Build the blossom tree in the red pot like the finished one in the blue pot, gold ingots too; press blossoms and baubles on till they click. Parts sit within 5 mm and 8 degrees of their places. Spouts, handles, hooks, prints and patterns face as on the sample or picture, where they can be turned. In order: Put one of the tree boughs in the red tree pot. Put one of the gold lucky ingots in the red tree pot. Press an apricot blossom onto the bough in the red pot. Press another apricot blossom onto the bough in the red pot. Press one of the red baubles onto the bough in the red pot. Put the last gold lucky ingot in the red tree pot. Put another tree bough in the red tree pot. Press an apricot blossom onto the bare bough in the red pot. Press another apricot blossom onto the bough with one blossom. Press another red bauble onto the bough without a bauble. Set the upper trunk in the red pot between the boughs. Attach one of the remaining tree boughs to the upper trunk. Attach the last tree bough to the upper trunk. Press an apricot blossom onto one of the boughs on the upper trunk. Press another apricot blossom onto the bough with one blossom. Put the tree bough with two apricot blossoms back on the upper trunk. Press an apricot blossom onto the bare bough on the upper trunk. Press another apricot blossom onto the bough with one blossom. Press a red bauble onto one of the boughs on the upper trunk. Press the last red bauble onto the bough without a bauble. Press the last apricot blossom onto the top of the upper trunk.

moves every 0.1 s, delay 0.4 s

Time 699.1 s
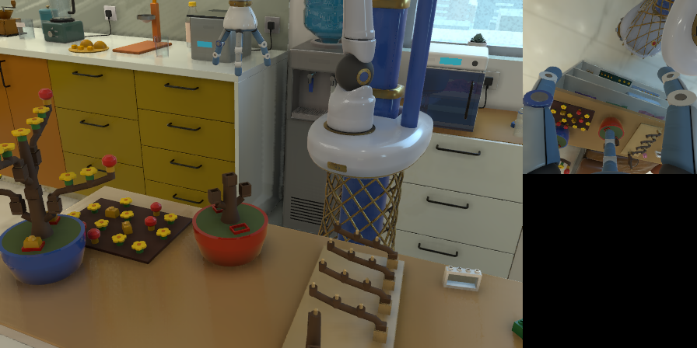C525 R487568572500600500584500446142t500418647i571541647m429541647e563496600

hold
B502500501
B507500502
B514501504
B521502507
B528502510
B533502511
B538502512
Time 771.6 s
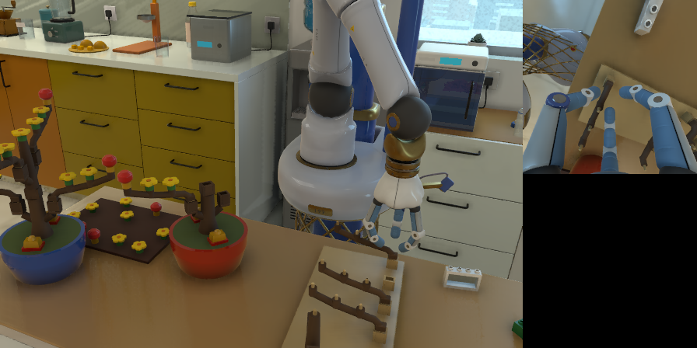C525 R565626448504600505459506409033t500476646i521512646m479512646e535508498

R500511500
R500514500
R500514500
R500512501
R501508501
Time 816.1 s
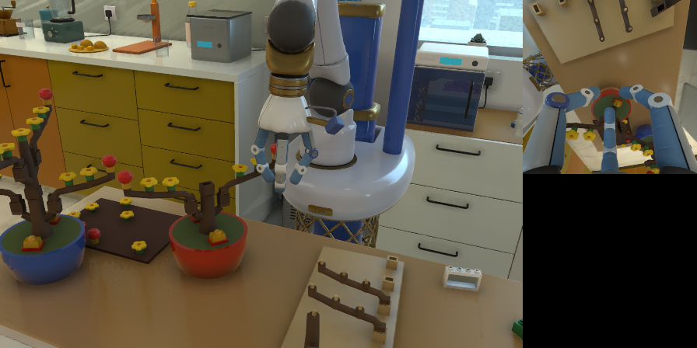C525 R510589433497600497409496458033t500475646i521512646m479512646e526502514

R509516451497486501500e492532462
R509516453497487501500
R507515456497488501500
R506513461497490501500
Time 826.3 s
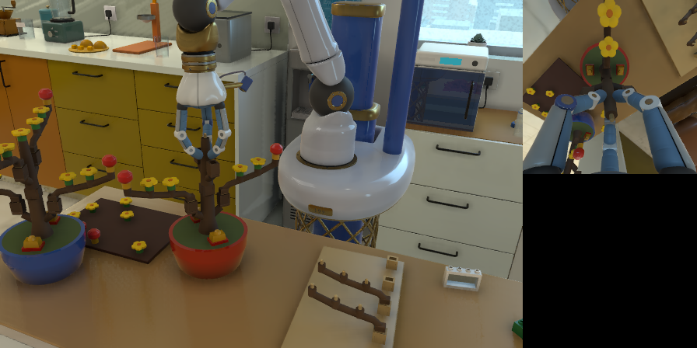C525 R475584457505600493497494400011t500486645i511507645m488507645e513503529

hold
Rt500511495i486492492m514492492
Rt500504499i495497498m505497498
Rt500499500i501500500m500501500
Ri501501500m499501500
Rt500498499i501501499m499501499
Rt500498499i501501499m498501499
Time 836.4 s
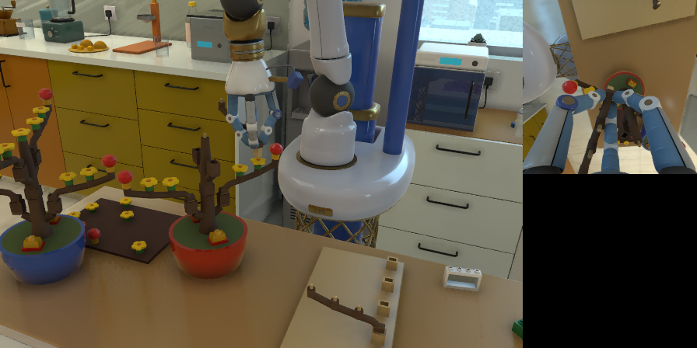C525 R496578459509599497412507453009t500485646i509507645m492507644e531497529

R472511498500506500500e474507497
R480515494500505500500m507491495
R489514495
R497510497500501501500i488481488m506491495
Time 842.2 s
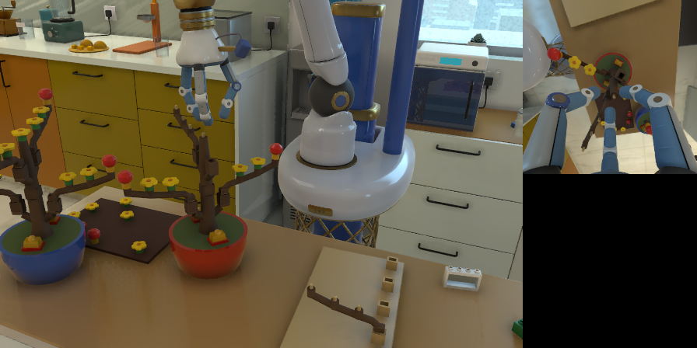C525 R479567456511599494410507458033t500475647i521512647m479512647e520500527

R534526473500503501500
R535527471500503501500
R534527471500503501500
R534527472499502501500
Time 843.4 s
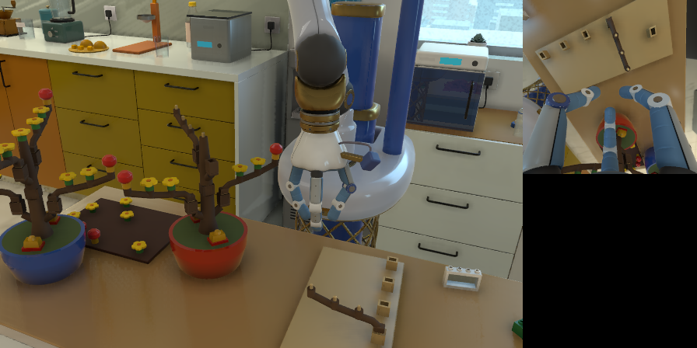C525 R526600419504600495405503470033t500475647i521512647m479512647e520509501

R526530478499501501500
R519527483
R513524488499501501500
R506517494
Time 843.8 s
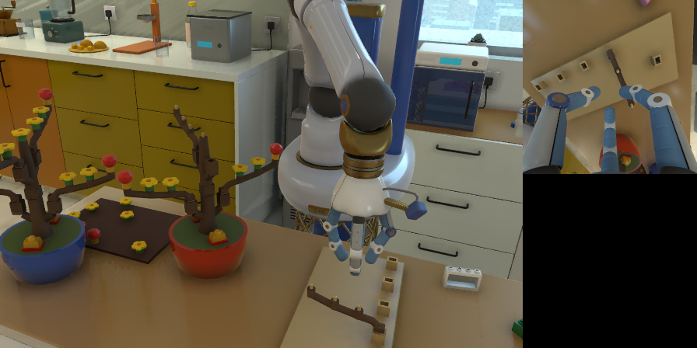C525 R540613408502600495404500472033t500475647i521512647m479512647e524518487

R501511498
R500506500
R500502500
hold
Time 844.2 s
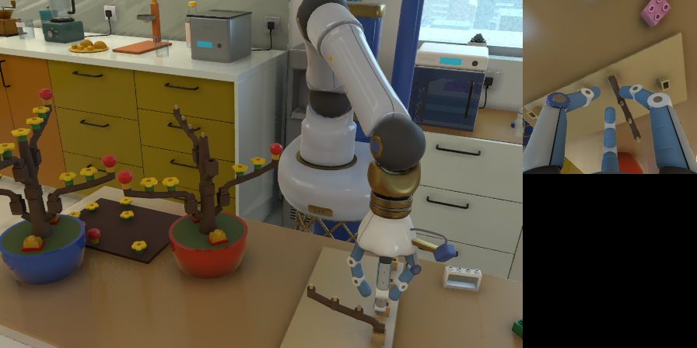C525 R548624402500600495404499474033t500475647i521512647m479512647e528527477

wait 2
R499506499
R499512498501501500500
R499515498
R499515499
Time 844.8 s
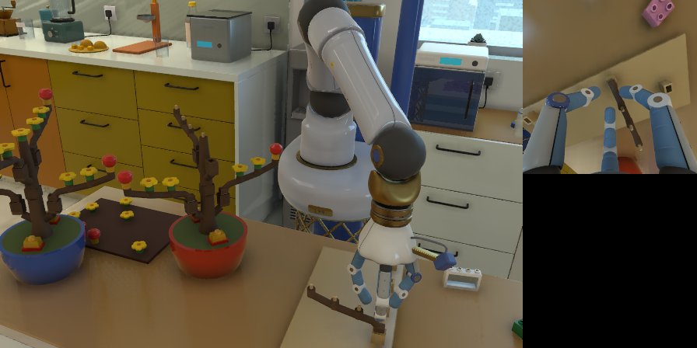C525 R548626401500600494404499474033t500475647i521512647m479512647e529528476

R500511499
R500508500
R500504500
hold
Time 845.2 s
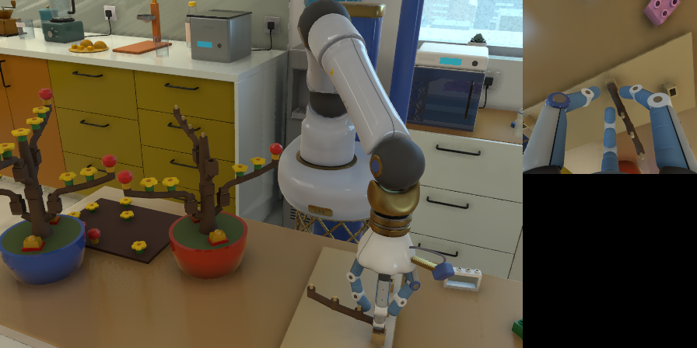C525 R548631401500600495403499475033t500475647i521512647m479512647e529531474

hold
R499500499500492500500t500503500i497499500m502498500
R499500499500485501500t500508500i493496500m507495500
R499500499500489501500m506496500
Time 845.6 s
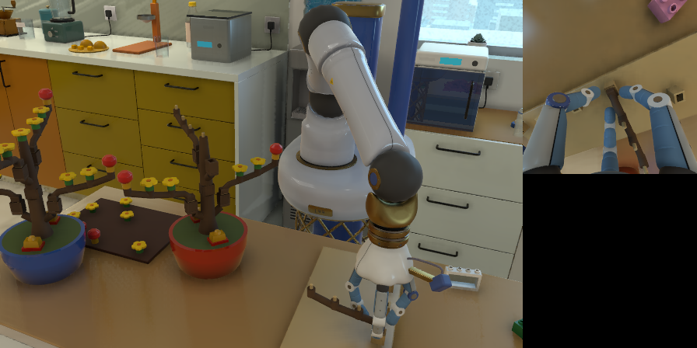C525 R548635400500600495403499475033t500475647i521512647m479512647e529532472

R500499500500496500500t500507497i490494496m510494496
Rt500516492i479488487m521488487
Rt500524486i470483477m530483477
Rt500520489i471484479m526487482
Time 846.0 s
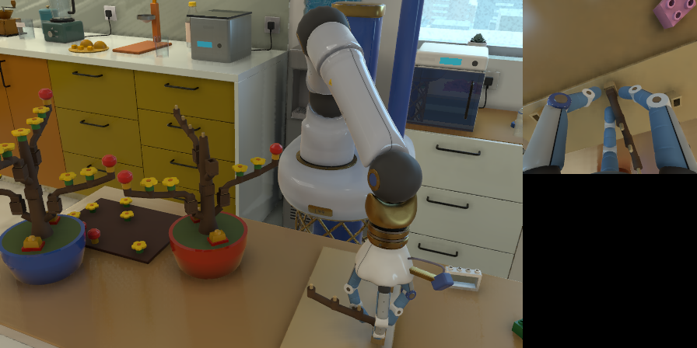C525 R548635400500600495407498464028t500478647i519511647m481511647e528533472

R500500501499500500500t500513493i477487485m517493490
R499499501494500499500m515494491
R499498502490500498500i477486485
R500494502492501499500m516494491
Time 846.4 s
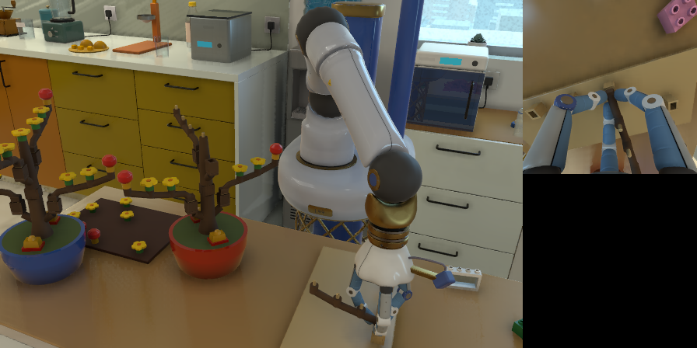C525 R548635400500600495408498461009t500488644i514508645m490504643e528533472

R500491501
R500491501
R499493501
R500496500
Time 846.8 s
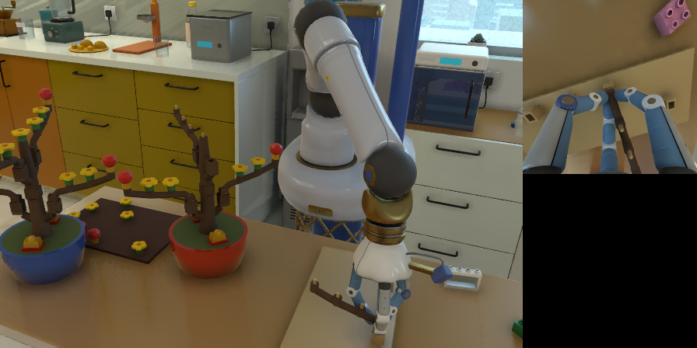C525 R548634400502599487408497461009t500489644i514508645m491504643e527529475

Ri477485484m516495491e496501500
hold
hold
R500495501
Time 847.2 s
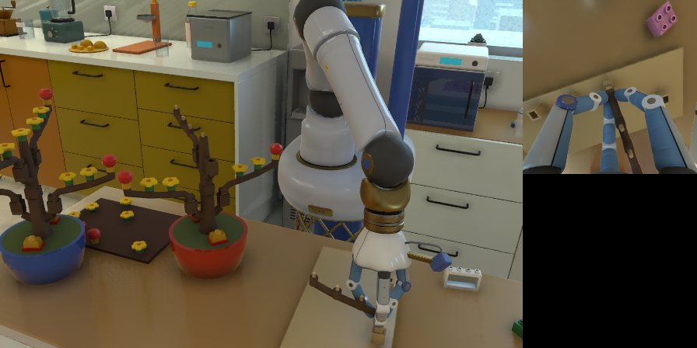C525 R547631401502599484408496462009t500489644i514508646m491504643e527527477

R499489501500499500500
R493487503500496500500
R487487505501492501500
R481485509501488501500t501512494i477484483m516495491
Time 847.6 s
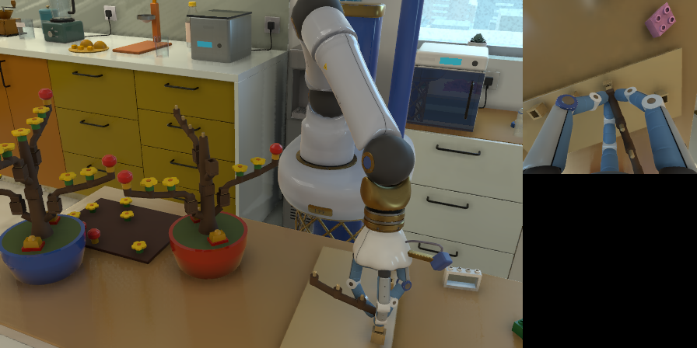C525 R548631400502599485408496462009t500489644i514508646m491504643e526527477

R476482511501484502500
R474480512501482502500t501513493i475483482m518495490
R476482512502481502500t501516490i472483478m520493487
R476482511502481502500t501519488i469481475m522492485
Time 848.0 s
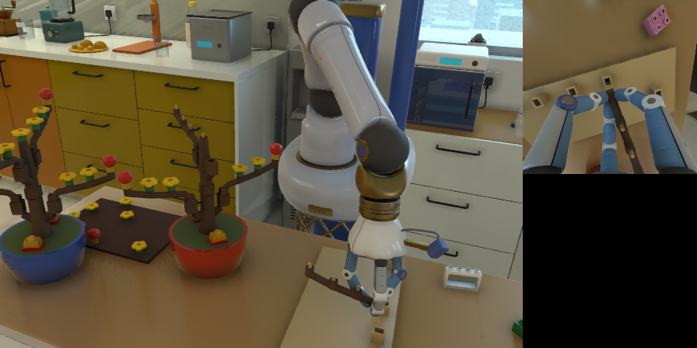C525 R545626402502599485410496456009t500489644i514508646m491504643e524524480

R477482511501482502500t501520487i468481473m523491484
R478483511501482501500t501519488
R479484511502481501500t501519488m522492485
R480484510502481501500t501518488i468480472e486499512
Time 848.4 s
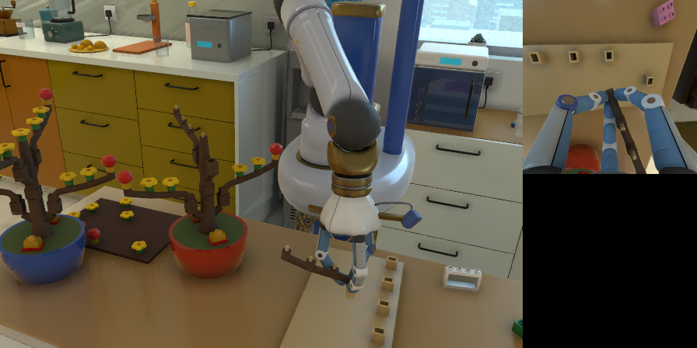C525 R534618406503599487425494434008t500488644i515507646m492504643e517521487

R481484510501482501500e487499512
R481484511501482501500t501518489e489499512
R482485510501481501500t501518489m521492486e490499511
R483485510501481501500t501518489e490499510
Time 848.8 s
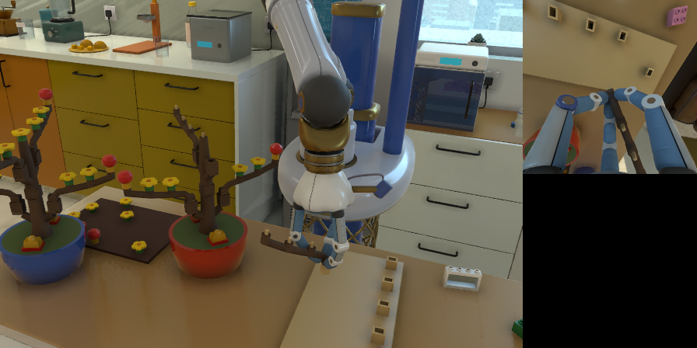C525 R524610411505599490446494416007t500489643i514507645m493504642e511518493

R483485510501481501500t501518488
R483485511501481501500t501518488
R483485511502482500500t501518489m521493487
R484485511502482500500t501518489
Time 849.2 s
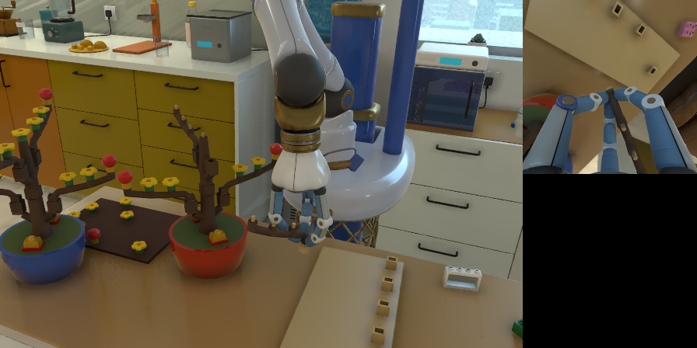C525 R516603416506600493472494404007t500489643i514507645m493504643e506518498

R484485511501481500500t502518489m520493487
R485484511501481500500t502518489
R485485511501481500500t502518489
R485485511501481499500t502518489
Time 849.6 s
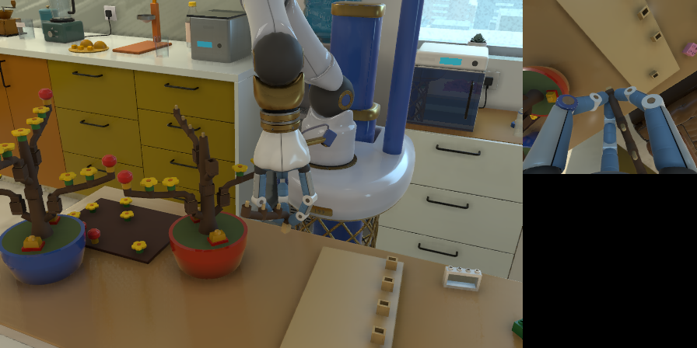C525 R509597420507600496500496400007t500489643i514507645m493504643e502517503

R486485512501482499500t502518488
R486485513501482499500t502518488i467480471e492503508
R486484513501481499500t502518489m520493488e491503508
R486485514501481499500t502518489
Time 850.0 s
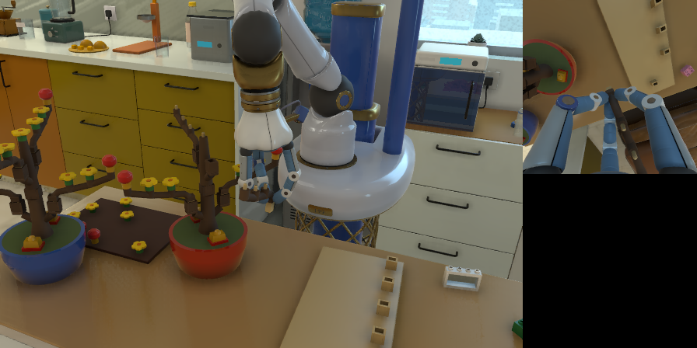C525 R502590425508600499529497404008t500489643i514507645m493504643e499517507

R486486514501481499500t502518489m519493488
R485487515501481499500t502518489
R484488516501482498500t502518489
R483490517501482498500t502518489m519494488
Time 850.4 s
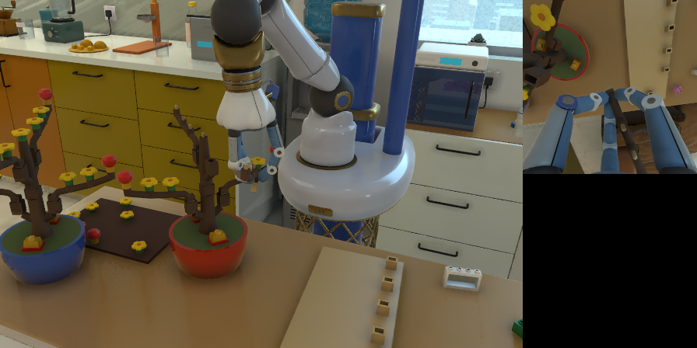C525 R496583430510600502554497416007t500489643i514507645m492504643e496518510

R482492518501481498500t502518489
R482495518500482498500t502518489
R482497517500484498500t502517489
R484498515501486498500t502517489i467479470e490507507
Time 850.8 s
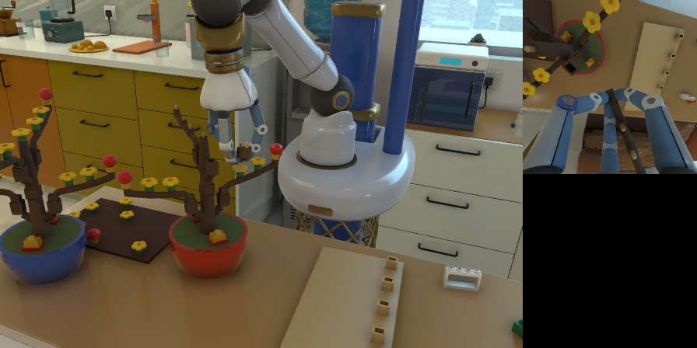C525 R489577437511599506575496434008t500489643i514508645m492504643e493518514

R487499511501489498500t502515491i469481473m516496491
R492503507t502510494i475483480m509500496
R497505503500498500500t502510495
R500504501t502510494i472481476m510500496
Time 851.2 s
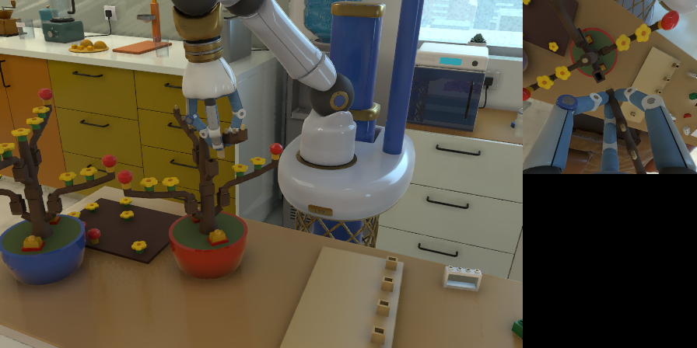C525 R481575445512599509590493457008t500489643i514508645m492505643e490519519

Rt502511494
Rt502511494i472481476
Rt502511494
Rt502511494
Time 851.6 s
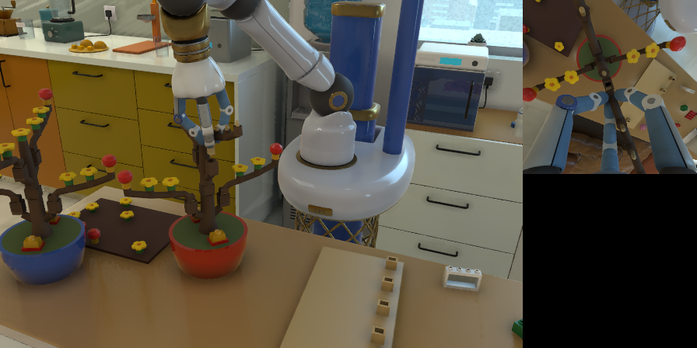C525 R477576448513599511594492466009t500489643i514508645m491505643e487521520

Rt502511494
Rt502511494
Rt502511494m511501496
R500500500t502511494
R500503500502502501500t502511494
R500505501504503503500t502511495
R500506500t502511494
R500507500501501501500t502511494
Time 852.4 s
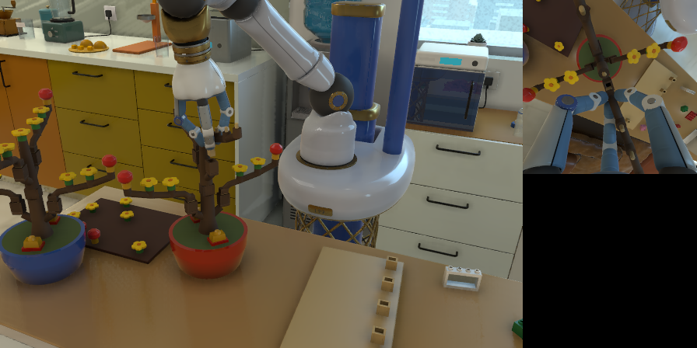C525 R477576448512599511594492466009t500489643i514508645m491505644e487521520

R500508500t502511494i472480476
R501508500t502511494
R501508500t502511494i473480476
R500508500t502512493i472480475m513500494
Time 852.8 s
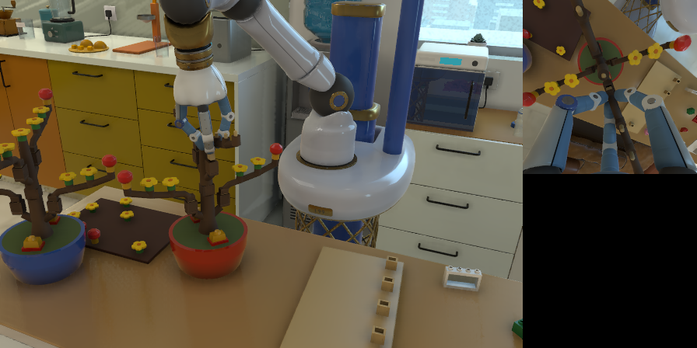C525 R477579448510598514593496464009t500489644i514508645m491505644e488521519

R501510498503500501500t502515492i469479472m516498492
R502510497505500503500t502517490i468478470m519496490
R501508496505500503500t502518489m520495489
R501505497504500502500t502518489i469478471m519496489
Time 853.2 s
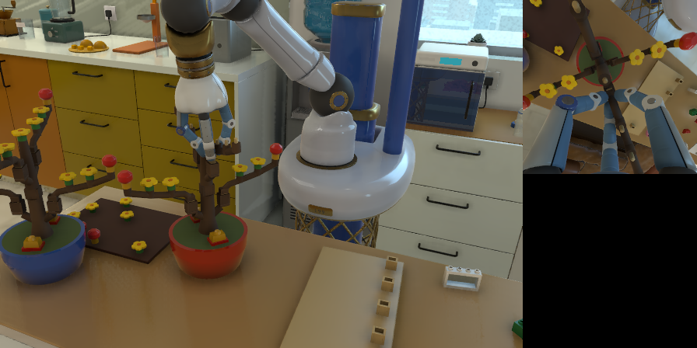C525 R478581448510598514593496463009t500489644i513508645m491505644e487522519

R500502499t502517489
R499499500t502517489m518497490
Rt502517489
Rt502515491i471479474m515499492
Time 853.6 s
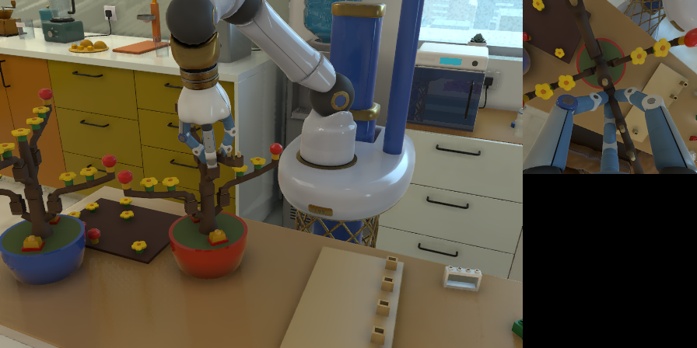C525 R478584447507598520593501463007t500489643i514508645m492504643e488523515

Rt502510495i477482481m509503497
Rt502510495
Rt501508496i481486486m506500498
Rt500503498i493495496m503500499
Rt500500499i500500501m500500499
Rt500499500i501500500m499501500
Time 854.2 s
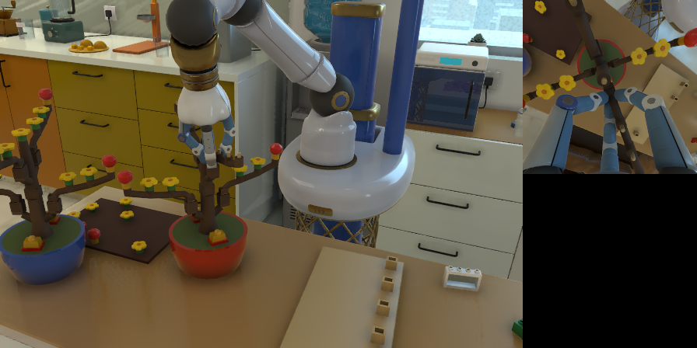C525 R478584447506597522593502463008t500489643i514508645m492505644e488523513

Rt500499500i501500500m498501500
Rt500498500i501500499m498501500
Rt500493500i504502499m493504500
Rt500486502i508505500m489507502
Rm489506503
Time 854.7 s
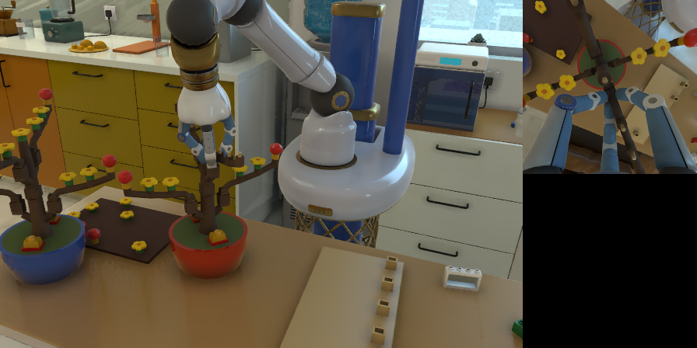C525 R478584447506597522593502463011t500488643i516509646m491505644e488523513

Rt500493502i504503501m492505502
hold
R500499500500503501500t500499501
R500498500500506502500
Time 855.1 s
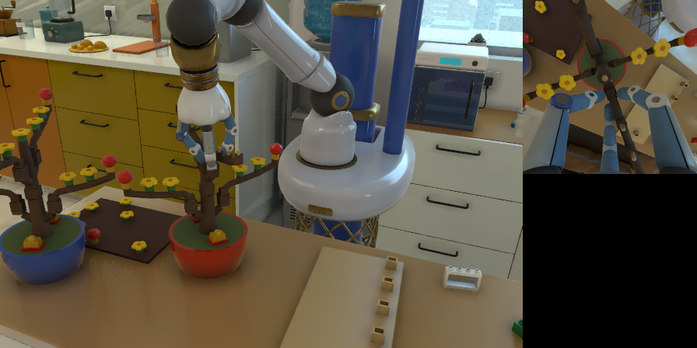C525 R478584447506597522593502463019t500483644i518510645m487507644e488523513

R500498500501509502500
R499498500501510502500
R499494499
R499489498500502500500
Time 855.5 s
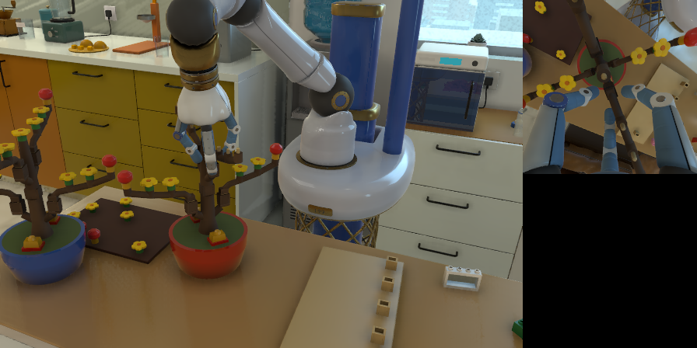C525 R478584447506597522593502463037t500474646i524514646m478513646e488523514

R498484497500501500500
R496481496500501500500
R487482496500504501500
R475487498500508502500
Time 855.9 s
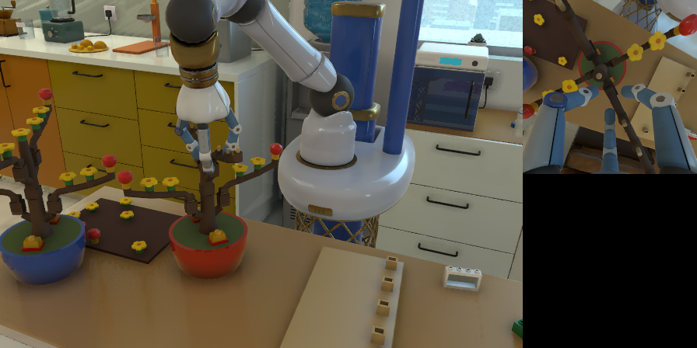C525 R478583446506597522587505451038t500473646i524514646m477513646e490522513

R465492505501512503500e493510495
R460496514501514504500e491509502
R461503526500516504500
R466510534500517504500
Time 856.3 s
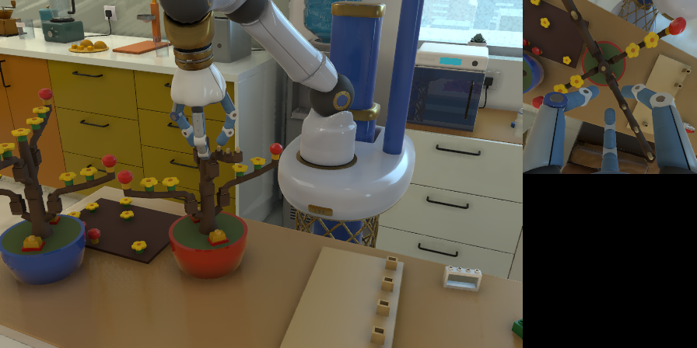C525 R475575445506598521585506448038t500473646i524514646m477513646e491522510

R470516539500518504500
R472519540500518504500
R473521541499518505500
R475524541499518504500e497496533
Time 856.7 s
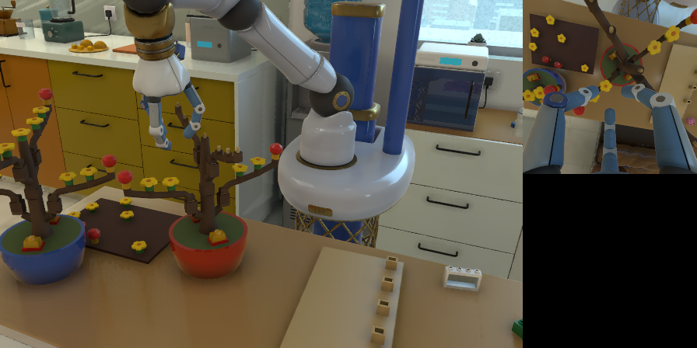C525 R459574450506598521573510432038t500473646i524514646m477513646e488525511

R476526540499517504500e496499531
R475528539499516504500
R476529537498515503500
R477531536497515503500
